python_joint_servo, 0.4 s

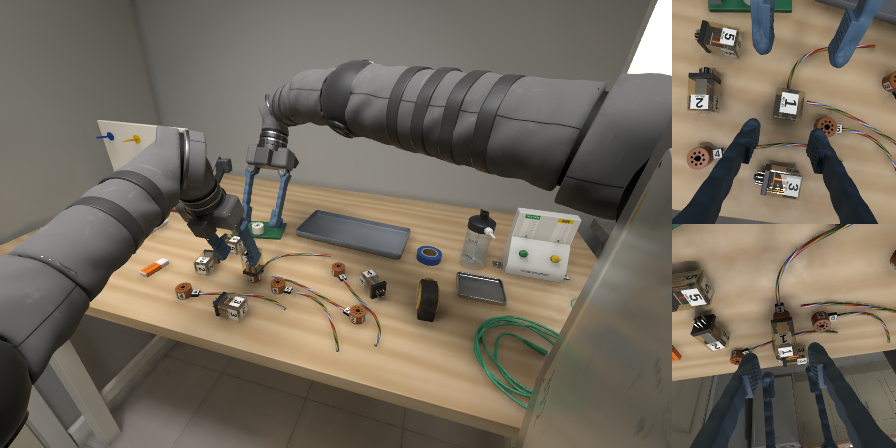R joints 95 1 129 31 30 125 -5, 657 -268 949, -22 48 -85, -91 -41 0, 53. L joints 69 -5 -65 62 -146 93 145, 618 -179 920, 17 -37 -91, -91 -41 0, 53. Camera 127 107 1292, 56 -67 -49, -76 -65 2
right.servo_j([1.654, 0.012, 2.245, 0.549, 0.525, 2.181, -0.080])
right.gripper.move(0.053)
left.servo_j([1.203, -0.086, -1.141, 1.078, -2.554, 1.620, 2.538])
left.gripper.move(0.053)

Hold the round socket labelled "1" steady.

right.servo_j([1.648, -0.079, 2.193, 0.707, 0.633, 2.110, -0.111])
left.servo_j([1.154, -0.185, -1.184, 0.857, -2.501, 1.438, 2.502])
